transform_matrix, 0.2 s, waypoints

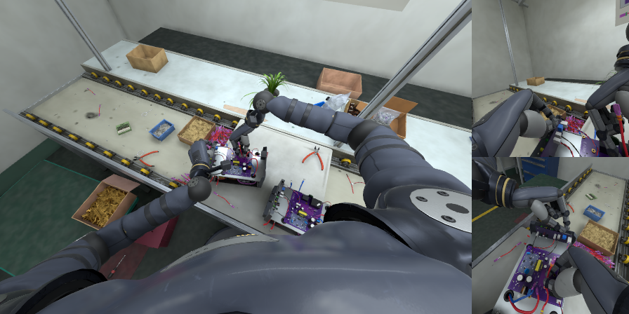R 436 -116 178, -50 -7 -86, 41 86 -31, 0, tips 14 40 124, 17 56 126, 7 45 63, -10 43 56, -22 42 51. L 482 -3 208, 57 -41 -71, -82 -34 -46, 0, tips 17 -44 124, 16 -54 126, 7 -45 65, -10 -42 58, -21 -41 53. Base. Head -13 60. Camera 114 -15 731, 49 -11 -86, -23 -97 0
right matrix: -0.766 0.405 -0.499 0.436 0.502 0.862 -0.072 -0.116 0.401 -0.306 -0.864 0.178; gripper: 0.000; thumb: 0.014 0.040 0.124; index: 0.017 0.056 0.126; middle: 0.007 0.045 0.063; ring: -0.010 0.043 0.056; little: -0.022 0.042 0.051
left matrix: 0.052 -0.823 0.566 0.482 -0.846 -0.338 -0.413 -0.003 0.531 -0.457 -0.713 0.208; gripper: 0.000; thumb: 0.017 -0.044 0.124; index: 0.016 -0.054 0.126; middle: 0.007 -0.045 0.065; ring: -0.010 -0.042 0.058; little: -0.021 -0.041 0.053
base: 0.000 0.000 0.000
head: -0.229 1.041

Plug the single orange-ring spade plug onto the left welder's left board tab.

right matrix: -0.764 0.404 -0.502 0.436 0.505 0.860 -0.076 -0.119 0.402 -0.311 -0.861 0.174; thumb: 0.016 0.049 0.121; index: 0.018 0.045 0.123; ring: -0.011 0.042 0.056; little: -0.022 0.042 0.052
left matrix: 0.055 -0.823 0.566 0.484 -0.847 -0.338 -0.410 -0.002 0.528 -0.457 -0.716 0.206; gripper: 0.001; thumb: 0.016 -0.049 0.122; index: 0.018 -0.047 0.123; middle: 0.007 -0.044 0.066
base: 0.000 0.000 0.001
